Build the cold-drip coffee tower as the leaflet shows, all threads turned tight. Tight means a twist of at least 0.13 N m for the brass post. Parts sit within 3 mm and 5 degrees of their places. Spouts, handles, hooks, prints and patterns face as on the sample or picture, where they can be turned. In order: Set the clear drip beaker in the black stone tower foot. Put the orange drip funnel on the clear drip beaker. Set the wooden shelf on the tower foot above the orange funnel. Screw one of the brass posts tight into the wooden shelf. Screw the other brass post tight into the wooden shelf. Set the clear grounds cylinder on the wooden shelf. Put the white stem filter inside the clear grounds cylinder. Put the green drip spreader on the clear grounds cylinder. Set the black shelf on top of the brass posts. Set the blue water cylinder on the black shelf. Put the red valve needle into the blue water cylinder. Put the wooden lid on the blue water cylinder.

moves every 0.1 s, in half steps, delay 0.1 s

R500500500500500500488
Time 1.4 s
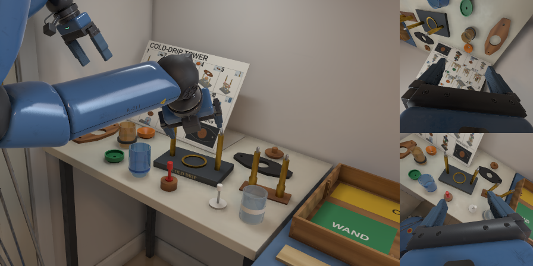C523 R505581448518568571595469505094e441538347 L432568525549586513424535555094e377542446

R504502499498502501500
R510508497498504504500
R521516491495510509500
R534526489491518515500
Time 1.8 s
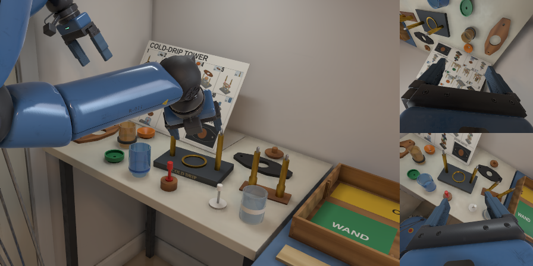C523 R507583448518569570596472503082e441539348 L432568525549586513424535555094e377542446

R549538485487524520500
R561548481484530522500
R567552479483536523500
R569552477483538523500
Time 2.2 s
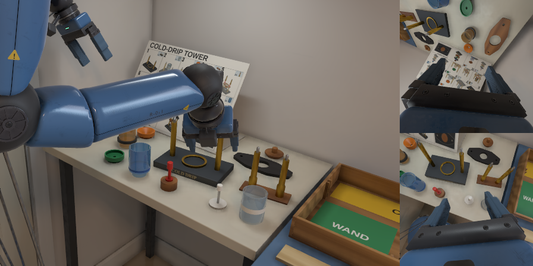C523 R520593444520580557598488483082e448542358 L432568525549586513424535555094e377542446

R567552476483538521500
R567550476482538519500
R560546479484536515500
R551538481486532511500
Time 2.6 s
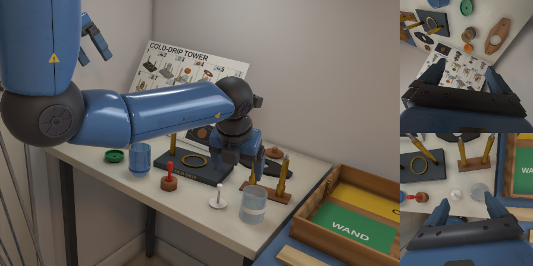C523 R534604439521589541590499456082e458543367 L432568525549586513424535555094e377542446

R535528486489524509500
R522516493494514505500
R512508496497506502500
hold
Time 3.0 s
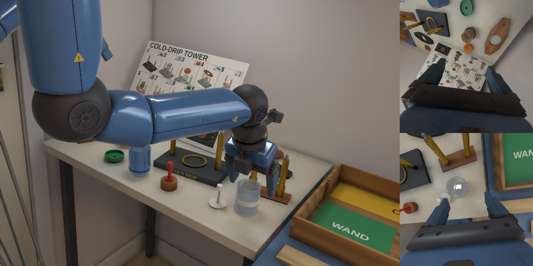C523 R540609437521592533584500446082e463543371 L432569525549586513424535555094e377542446

hold
hold
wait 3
R496500505
R495498514
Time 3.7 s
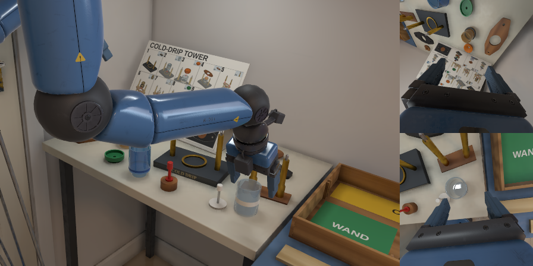C523 R540609437521592533584500446082e463543371 L432568525549586513424535555094e377542446

R493498523
R488498530502502499500
R490500526
R493500518
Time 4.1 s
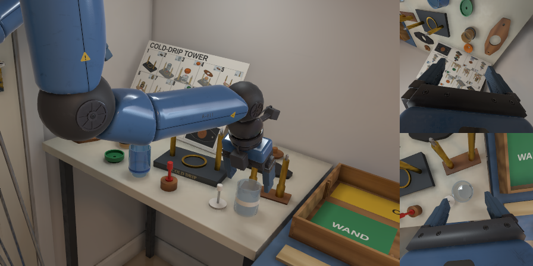C523 R538609443522592533583500445082e464543372 L432569525549586513424535555094e377542446

R496498508
hold
R500500500
R500500500
hold
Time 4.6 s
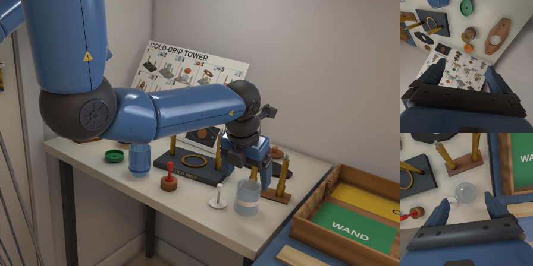C523 R537608444522592533583500445082e465543372 L432569525549586513424535555094e377542446

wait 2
R501506502
R504516505
R507528512
R509538515
R510538513
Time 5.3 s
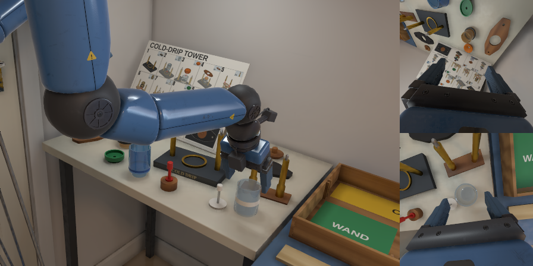C523 R538612445522592534583500445082e466543374 L432568525549586513424535555094e377542446

R509530511
R505522509
R502514506
R501506502
